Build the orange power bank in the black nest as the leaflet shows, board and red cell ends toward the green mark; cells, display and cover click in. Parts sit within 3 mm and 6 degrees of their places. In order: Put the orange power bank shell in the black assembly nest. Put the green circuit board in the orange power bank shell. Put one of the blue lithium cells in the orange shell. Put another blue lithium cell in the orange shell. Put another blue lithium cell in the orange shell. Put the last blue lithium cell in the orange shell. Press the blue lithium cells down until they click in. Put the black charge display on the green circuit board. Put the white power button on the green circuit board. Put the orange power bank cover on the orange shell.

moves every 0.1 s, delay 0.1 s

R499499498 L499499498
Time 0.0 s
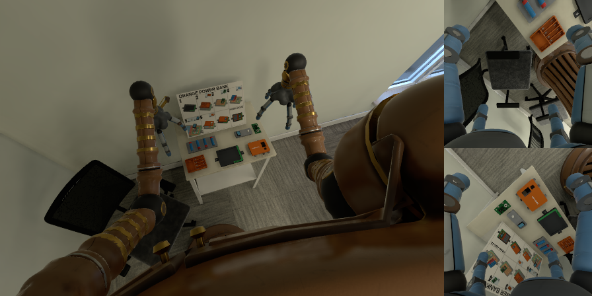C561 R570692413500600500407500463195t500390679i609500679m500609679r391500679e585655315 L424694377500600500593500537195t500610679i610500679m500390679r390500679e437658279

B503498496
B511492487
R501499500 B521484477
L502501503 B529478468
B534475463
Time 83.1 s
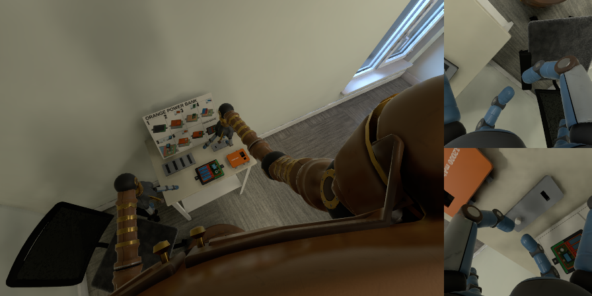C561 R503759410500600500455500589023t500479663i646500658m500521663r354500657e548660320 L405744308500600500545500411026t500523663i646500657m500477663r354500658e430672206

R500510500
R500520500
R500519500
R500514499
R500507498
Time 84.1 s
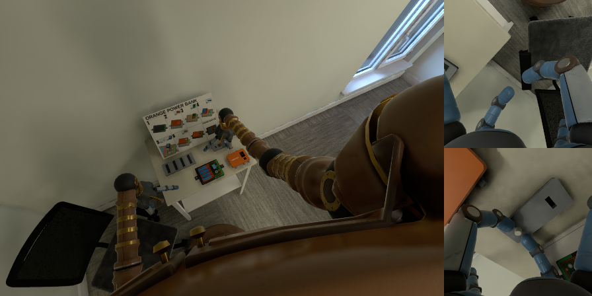C561 R503768410500600500455500589023t500479663i646500658m500521663r354500657e546659323 L405744308500600500545500411026t500523663i646500657m500477663r354500658e430672207

Rt500505500m500495500
Rt500505500m500494500
Rt500505500m500494500
Rt500505500m500494500
Rt500501498m500498497r501500501
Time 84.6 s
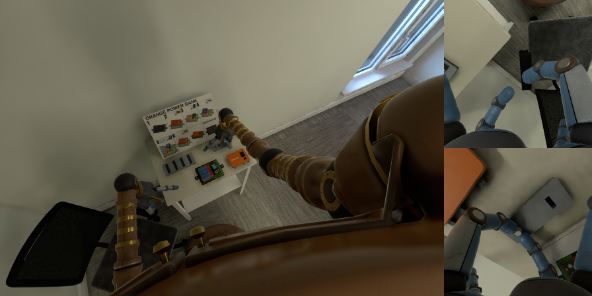C561 R503767410500600500455500589009t500486664i646500658m500514664r354500657e546659323 L405744308500600500545500411026t500523663i646500657m500477663r354500658e430672207

Rt500501497i497500503m500497496r506500505
Ri495500504r507500506
R500496500i494500505r508500506
R500491499t500502499i495500504r508500506
R501483498i494500505r507500505
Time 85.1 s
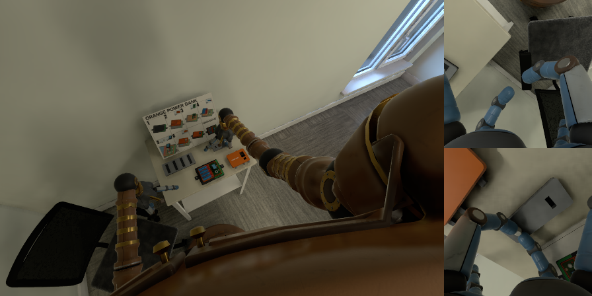C561 R503767411500600500455500589009t500486662i640500662m500514663r362500664e547659322 L405744308500600500545500411026t500523663i646500657m500477663r354500658e430672207

R500476497500499500500
R498470491500493500500
R496469482500485500500i501500499
R493480468499474500500e508512475
R490491457499464499500e506514469
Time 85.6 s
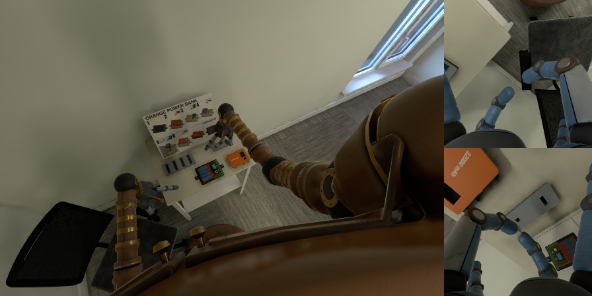C561 R501752405499600501441499580009t500486663i636500666m500514663r367500668e551665311 L405744308500600500545500411026t500523663i646500657m500477663r354500658e430672207

R488498450500459499500i498500501m500498499r501500501e501514462
R487501447499457499500e497513458
R487505446499456499500i496500502
R486508447499456500500i497500502
R487510449500458500500
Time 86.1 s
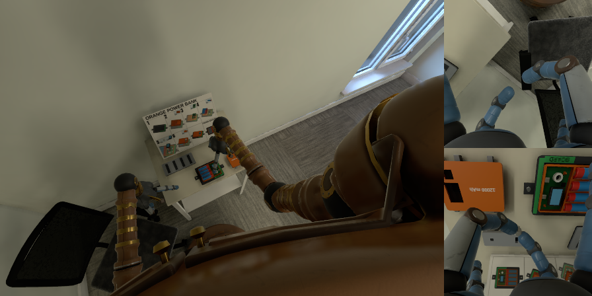C561 R495752381500600501402500521009t500486663i634500667m500514663r368500669e549671291 L405743309500600500545500411026t500523663i646500657m500477663r354500658e430672207

R489512453500462499500
R491510463500470499500
R494507475500479499500
R498504487500490499500
hold
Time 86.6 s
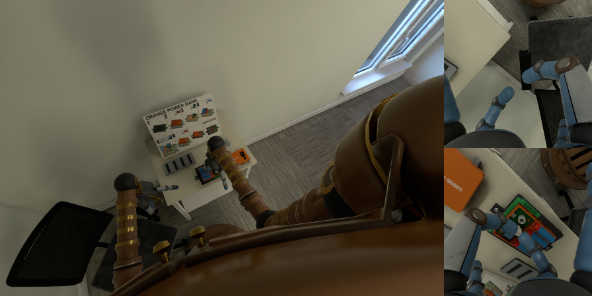C560 R490758359500600500410500455009t500486663i632500668m500514663r368500669e541673268 L405744309500600500545500411026t500523663i646500657m500477663r354500658e430672208

hold
R500499499
R500500499
R500506499
R500511499
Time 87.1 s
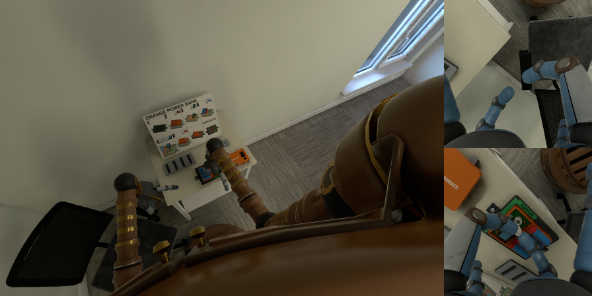C560 R489758358500600500410500455009t500486663i632500668m500514663r368500669e541673268 L405744309500600500545500411026t500523663i646500657m500477663r354500658e430672207

R501510499
R501508500
R501507499
R501506499
hold
